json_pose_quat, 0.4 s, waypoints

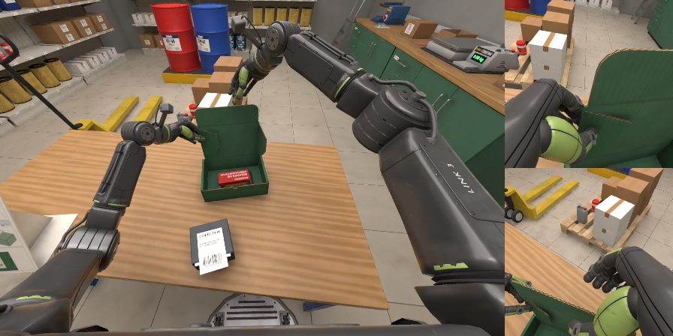R 664 51 1144, -16 50 -85, 98 19 -8, 52, tips 15 13 124, 21 80 125, 4 80 125, -12 81 122, -28 83 109. L 635 176 995, 15 -70 -70, -98 -19 -1, 0, tips 15 -46 120, 18 -59 125, 4 -60 125, -12 -59 121, -28 -58 109. Base. Head -1 48. Camera 103 1 1415, 67 -1 -74, -2 -100 0
{"right": {"position": [0.664, 0.051, 1.144], "rotation": [0.230, -0.620, -0.737, -0.143], "gripper": 0.052, "thumb": [0.015, 0.013, 0.124], "index": [0.021, 0.080, 0.125], "middle": [0.004, 0.080, 0.125], "ring": [-0.012, 0.081, 0.122], "little": [-0.028, 0.083, 0.109]}, "left": {"position": [0.635, 0.176, 0.995], "rotation": [0.243, 0.710, -0.586, 0.305], "gripper": 0.000, "thumb": [0.015, -0.046, 0.120], "index": [0.018, -0.059, 0.125], "middle": [0.004, -0.060, 0.125], "ring": [-0.012, -0.059, 0.121], "little": [-0.028, -0.058, 0.109]}, "base": [0.000, 0.000, 0.000], "head": [-0.017, 0.837]}

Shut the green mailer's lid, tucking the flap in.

{"right": {"position": [0.662, -0.043, 1.133], "rotation": [0.264, -0.614, -0.721, -0.182], "gripper": 0.053}, "left": {"position": [0.635, 0.176, 0.992], "rotation": [0.245, 0.711, -0.585, 0.303], "thumb": [0.018, -0.068, 0.108], "index": [0.020, -0.040, 0.117], "middle": [0.005, -0.049, 0.120], "ring": [-0.012, -0.056, 0.120], "little": [-0.028, -0.057, 0.109]}}
